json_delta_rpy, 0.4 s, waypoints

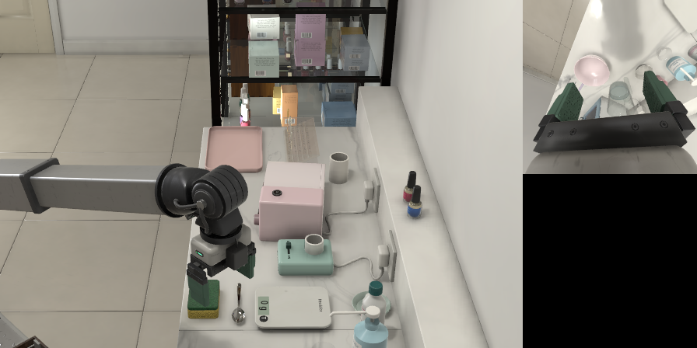R 1086 161 271, 0 0 -100, 0 100 0, 94. Camera 1889 -555 1145, -60 61 -52, 71 70 0

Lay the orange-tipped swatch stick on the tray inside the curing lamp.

{"arm": {"position": {"x": -0.9, "y": 0.1, "z": -0.1}, "grip": 0.52}}
